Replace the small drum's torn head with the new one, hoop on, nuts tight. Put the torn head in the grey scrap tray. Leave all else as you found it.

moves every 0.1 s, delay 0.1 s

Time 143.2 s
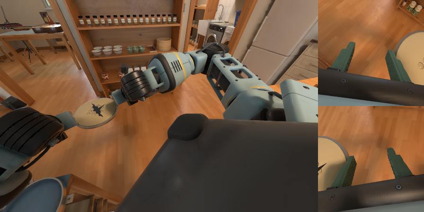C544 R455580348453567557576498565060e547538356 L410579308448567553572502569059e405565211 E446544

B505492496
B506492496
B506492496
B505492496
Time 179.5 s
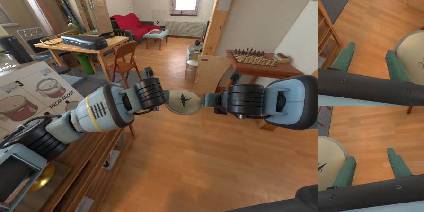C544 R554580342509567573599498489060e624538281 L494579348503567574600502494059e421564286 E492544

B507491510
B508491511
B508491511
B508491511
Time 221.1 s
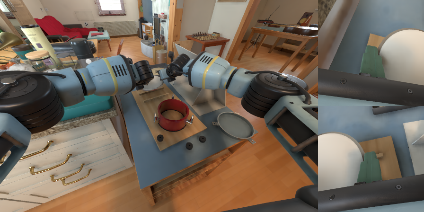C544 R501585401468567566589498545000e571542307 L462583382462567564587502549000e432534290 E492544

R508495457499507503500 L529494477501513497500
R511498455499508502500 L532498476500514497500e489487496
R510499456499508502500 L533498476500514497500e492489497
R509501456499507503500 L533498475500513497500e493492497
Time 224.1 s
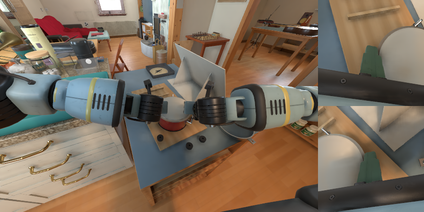C544 R537590343507567574600498492000e609540294 L492590346501567574600502496000e420529287 E492544

R490501501 L511501497
R491503500 L511503497
R491503500 L511504496
R491503500 L511504496
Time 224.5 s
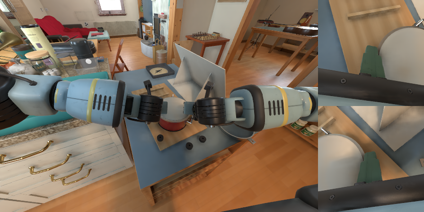C544 R537591343507567574600498492000e609541294 L492591347501567574600502496000e420530287 E492544

R490504500 L511504496
R491504499 L511504496
hold
hold
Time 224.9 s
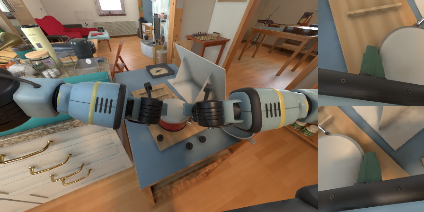C544 R537593343507567574600498492000e609542294 L492593347501567574600502496000e420531288 E492544

R491499500
hold
L510501496
R494499499 L507501496
R498499499 L503501496
R502499499e508497495 L499501497e494497499
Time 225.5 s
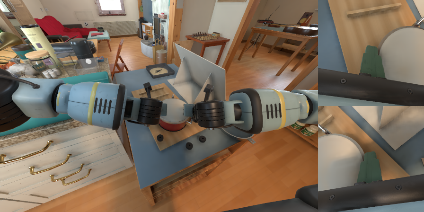C544 R537594343506567574600499492000e609542294 L492593346502567574600501495000e420531288 E492544

R505499499e507495495 L496501498
R505499499e505498496 L496500499
L498500500
hold
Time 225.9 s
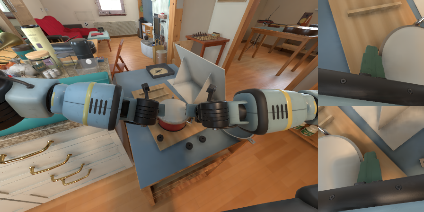C544 R538594343505567574600500494000e611542292 L491593346504567574600500494000e418531287 E492544

hold
R500488500 L500488500
R502476499500500500528 L500476500500500500540
R509473499 L497471499500500500540
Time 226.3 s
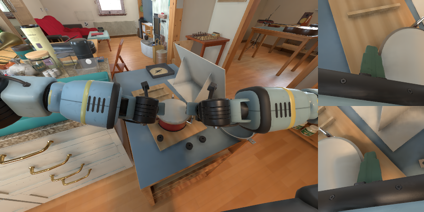C544 R538590343504567574600501494000e612541292 L491590346505567574600500494000e417530287 E492544

R519480498500499500500 L492472496500501500540
R534495497501499500500 L481471491502503500500e474480487
R546509495501499500500e539506461 L471473484503505500500e462481481
R552514494501498500500e541508452 L464474480503506499500e454485475
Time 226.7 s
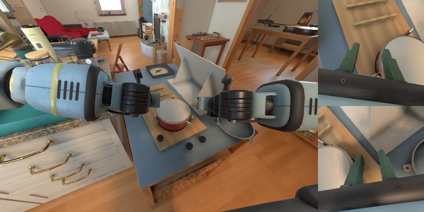C544 R550585342504566575600500495028e620538284 L485577343507566575600500490043e411522283 E492544

R553515495502498500500e538510448 L462475479503507499500e451488470
R552516495502498500500e532510447 L462476479502507499500e452491466
R553515495 L461475479502506499500e453493461
R553515495501498500500 L461475479503506499500e455497457
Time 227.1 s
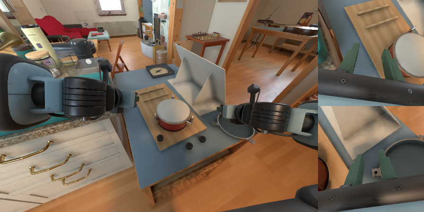C544 R576592340501565576600500498028e640543256 L466565332517562577598499479043e385516265 E492544

R553515495502498500500 L462475480504506500500e456501454
R553515495502499500500 L465477482503506500500e463507456
R552515495502499500500 L470481484502505499500e469514461
R547514495 L479487489502503500500e478512472
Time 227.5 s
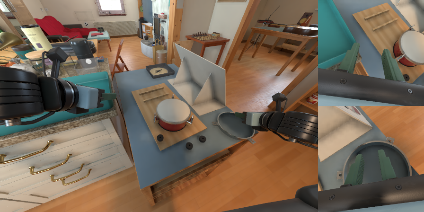C544 R597598338500563578600500500028e645545239 L452555324523559578596500471043e371517250 E492544

R539511496501499500500 L488492494501502500500
R526508498 L494497498
R515504499 L497499499
R506501500 L499500500500500500500
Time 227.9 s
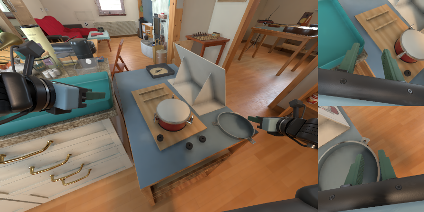C544 R612602337498562578600500502028e646545227 L447552322526557578595500469043e365521242 E492544

R503501500
hold
R500500500500499500500 L500500500
hold
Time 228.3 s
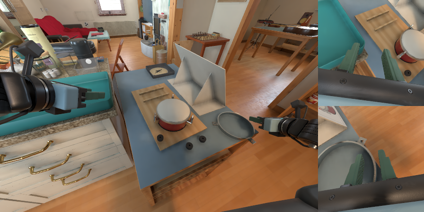C544 R613602337498562578600500502028e646545227 L447552322526557578595500469043e365521241 E492544

hold
R501511501
R501520503501499499500
R500520503
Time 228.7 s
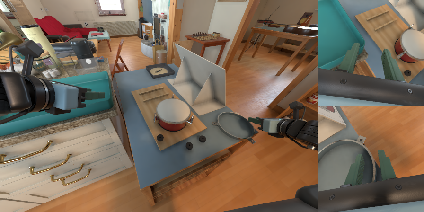C544 R613605337498562579600500503028e646545227 L447552322526557578595500469043e365521241 E492544

R500516501
R500509500
hold
hold
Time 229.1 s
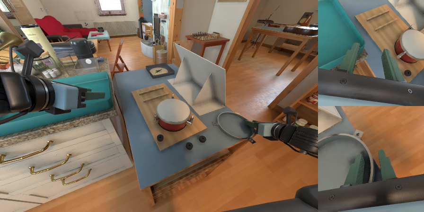C544 R613611338498561579600499504028e646546230 L447552322526557578595500469043e365521241 E492544

R500500499500500500472
hold
hold
hold
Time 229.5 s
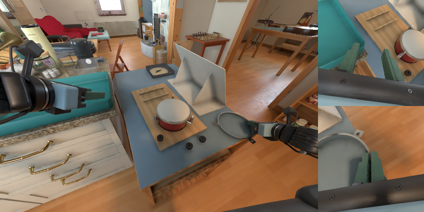C544 R613611337498561579600499504003e646546230 L447552322526557578595500469043e365521241 E492544

hold
hold
R500486501
R500471501
R499460500
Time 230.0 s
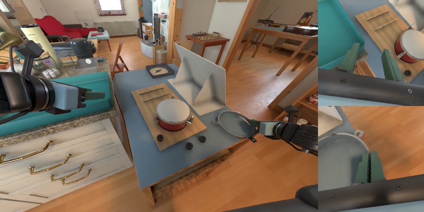C544 R613607338498561579600499503003e646546229 L447552322526557578595500469043e365521241 E492544

R498456499500500501500
R492456500500499501500
R483460500500498501500e501500499
R465471496500494501500e501502505
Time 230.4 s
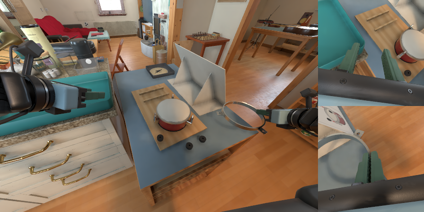C544 R611588337497562579600499505003e646544225 L447552322526557578595500469043e365521241 E492544

R450482492500491501500e500501512
R442491493499489500500
R440496498499489501500
R440498504499489501500
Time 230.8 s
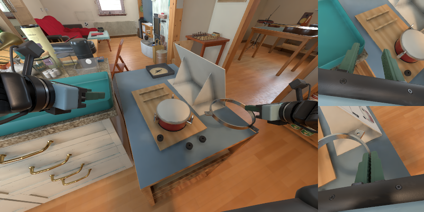C544 R589582335486563577598499518003e646544231 L447552322526557578595500469043e365521241 E492544

R440498507500489501500
R441497511500489501500
R442497515500489501500e483495552
R444497520500489501500
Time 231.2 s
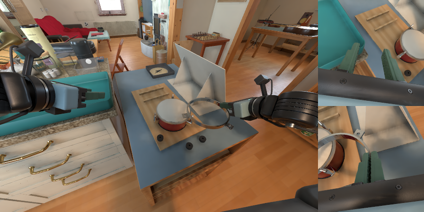C544 R562581338474563573594500534003e642543251 L447552322525557578595500469043e365521241 E492544

R446496524501489501500
R447497526501489501500
R452498528501490502500e470496541
R465504522500493502500
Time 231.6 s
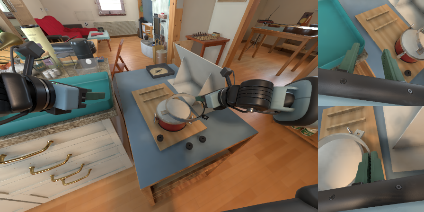C544 R538580349462562568587500549003e630542273 L447553322525557578595500469043e365521241 E492544

R480510514500496501500
R491509507
R497503503501499501500
hold
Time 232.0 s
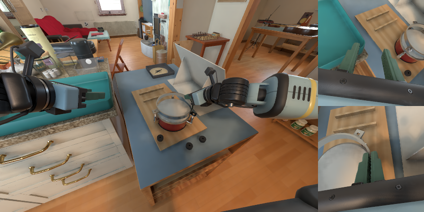C544 R530584355457562566584500554003e622542283 L447552322525557578595500469043e365521241 E492544

R501500500
hold
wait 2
R499500500499498501500
R498500501499497501500
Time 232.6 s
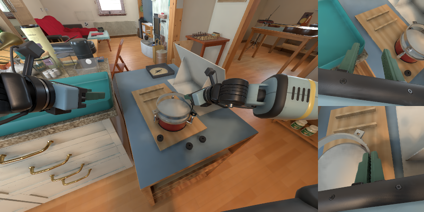C544 R530584355457561566584500554003e622542283 L447552322526557578595500469043e365521241 E492544

R499501501
R500502500
R500504500
R500504500
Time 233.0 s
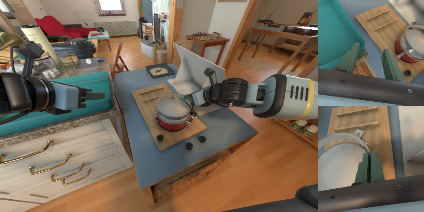C544 R529585355455562565583501556003e622543283 L447552322526557578595500469043e365521241 E492544

R500504500
R500505499
R500505499
R500505499
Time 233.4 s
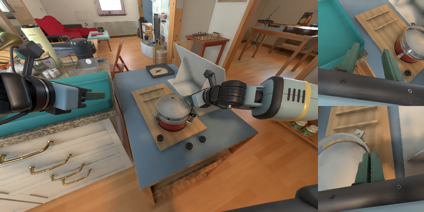C544 R529587355455561565583501556003e622544283 L447552322526557578595500469043e365521241 E492544

R500504500
R500505500
R500505500
R500504500
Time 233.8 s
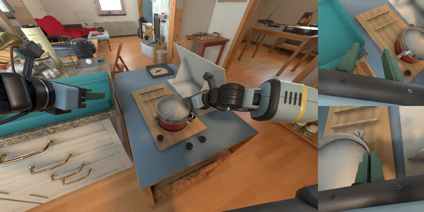C544 R529589355455561565583501556003e622545283 L447552322526557578595500469043e365521241 E492544

R500502499
R500501499
hold
hold
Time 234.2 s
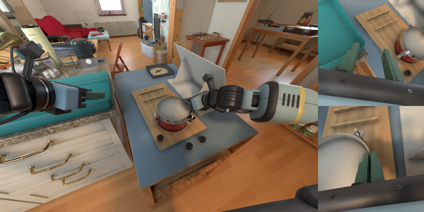C544 R529590355455561565583501556003e622546283 L447552322526557578595500469043e365521241 E492544

R500501500500500500525
hold
hold
hold
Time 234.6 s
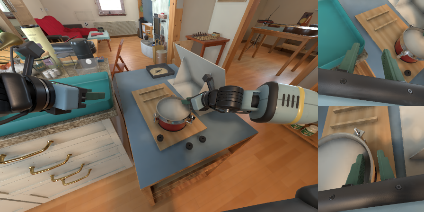C544 R529590355455561565583500556028e622546283 L447552322526557578595500469043e365521241 E492544

R500492499
R500478498e501486499
R501472495501495494516
R503477489504486483500
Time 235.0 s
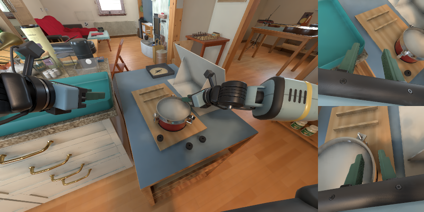C544 R530583354455562564581497559034e623541282 L447553322526557578595500469043e365521241 E492544

R505486485507478474500
R505493484509471468500
R506498483509466466500
R506500482508464466500e496481500
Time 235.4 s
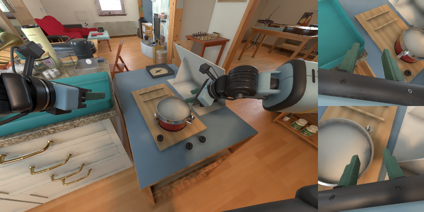C544 R532579348460572557548463580044e623535282 L447553322526557578595500469043e365521241 E492544

R506501481508462467500e497481499
R506502479507460468500
R507502478505458469500
R507502479504456471500
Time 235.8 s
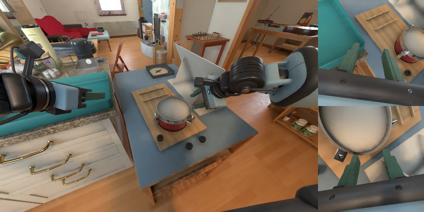C544 R535580338470585543465448578044e622526281 L447553322526557578595500469043e365521241 E492544

R507502479503454473500e496488500
R507502479502453474500
R508501479501453476500
R508501479499452479500
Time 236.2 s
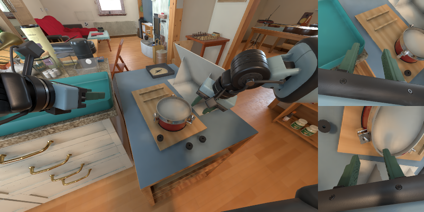C544 R539580329480594529408472529044e620523281 L447552322526557578595500469043e365521241 E492544

R507502479498451481500e496494502
R507503480497450482500e494495504
R506504481495450484500e495498505
R506505483493449487500e493499506
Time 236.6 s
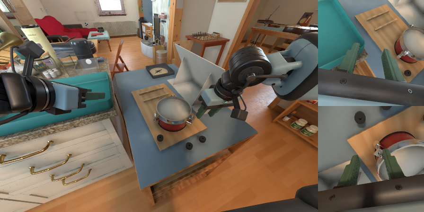C544 R542581320491599513410497456044e618521282 L447552322526557578595500469043e365521241 E492544

R506509485493453490500e494501506
R506516484494463493500e496505505
R505525485496475495500
R503535491498488498500
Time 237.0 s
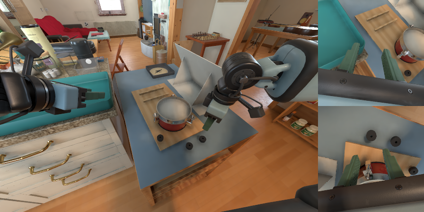C544 R544586313499600501445500416044e617522284 L447552322526557578595500469043e365521241 E492544

R501538496
R501531499
R500521500
R500511500
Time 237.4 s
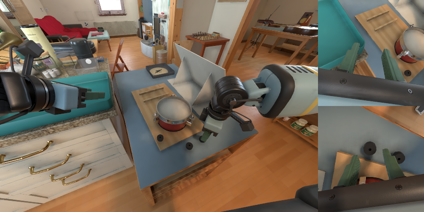C544 R545601311499600500451500413044e617529286 L447552322526557578595500469043e365521241 E492544

R500504500
R500501500
hold
hold
R501508501500500499500e498500502
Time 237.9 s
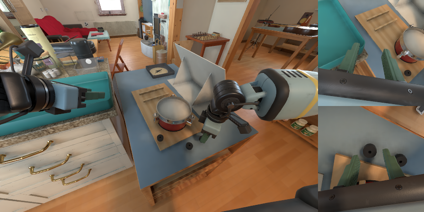C544 R545603312499600500450500413044e617530286 L447552322526557578595500469043e365521241 E492544

R502516502e495501504
R501517501e498506503
R500514500e499507502
R500508500
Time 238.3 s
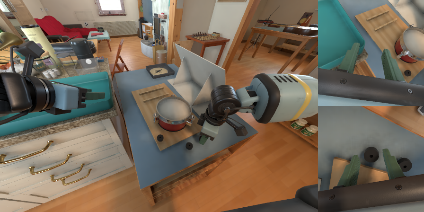C544 R545608312500600500450500413044e616531288 L447552322526557578595500469043e365521241 E492544

hold
R500500500
R500500500500500500460
R500500500500500500460
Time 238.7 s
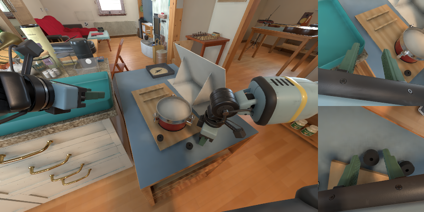C544 R545610312500600500450500413044e616532288 L447552321526557578595500469043e365521241 E492544

R500500500500500500460
R500500500500500500472
hold
hold
R499487501
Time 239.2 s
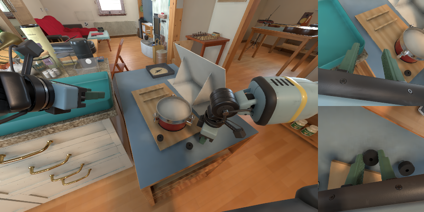C544 R545610312500600500450500413027e616532288 L447552321526557578595500469043e365521241 E492544

R496474502
R482469500500502500500
R468468500500504500500
R465465510500506500500e470478516
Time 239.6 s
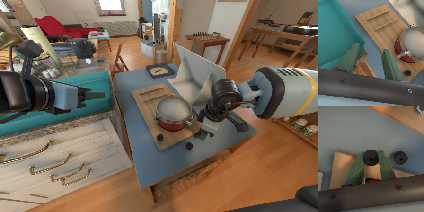C544 R542601312500600500449500414027e614528289 L447552322526557578595500469043e365521241 E492544

R471462521500507500500e471478513
R486464530499507500500e481484507
R500469535500506500500e490488502
R506479528
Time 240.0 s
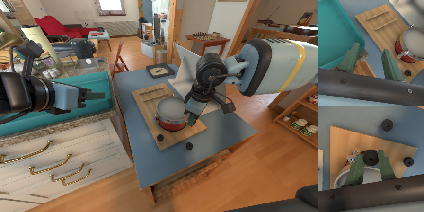C544 R530585320501600500441500419027e603520294 L447552322526557578595500469043e365521241 E492544

R506488517500502500500
R503495509
R501498504
hold
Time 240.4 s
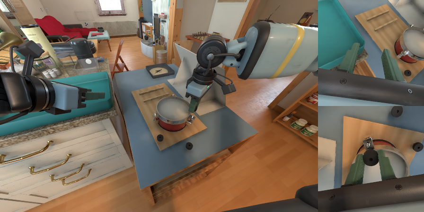C544 R532579329500600499438500422027e601518294 L447552322526557578595500469043e365521241 E492544

hold
R504506499501500500500
R507511498501500501500
R506511499
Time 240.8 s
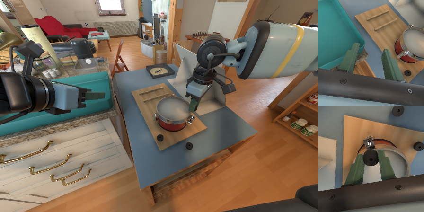C544 R533580329500600500438500422027e602518294 L447552322526557578595500469043e365521241 E492544

R502508500
R500504500
hold
hold
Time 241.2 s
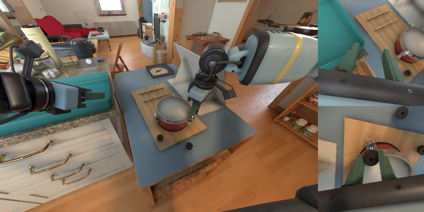C544 R534583329500600500438500422027e603521294 L447552322526557578595500469043e365521241 E492544

R500500500
R500501500
R500503499
R500504499
R500505500
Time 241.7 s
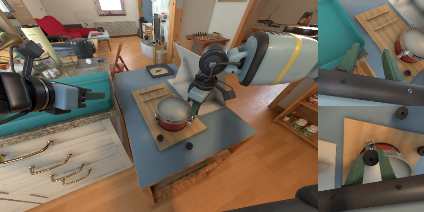C544 R534584329500600500438500422027e604521294 L447552322526557578595500469043e365521241 E492544

R500505500
R500505500
R500505500
R500505500
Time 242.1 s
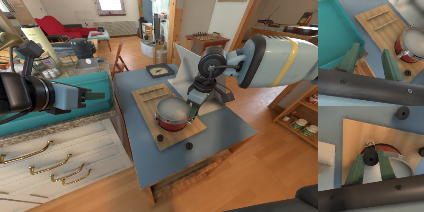C544 R534586329499600500438500422027e604522294 L447552322526557578595500469043e365521241 E492544

hold
hold
R500500500500524500500e498496500
R500500500500549500500
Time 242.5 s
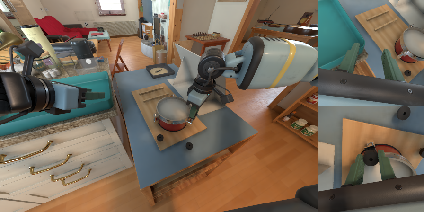C544 R534587329499600500434500425027e604522294 L447552322526557578595500469043e365521241 E492544

R500501500500557500500e498493499
R500501500499557500500
R500501500499557500500e497492499
R500501500499557500500
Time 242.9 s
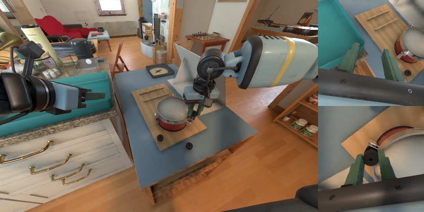C544 R534587329500600501400500501027e603520294 L447553322526557578595500469043e365521241 E492544

R501501500499557500500
R501501500499558500500e497493499
R500501500500558500500
R500501500500557500500
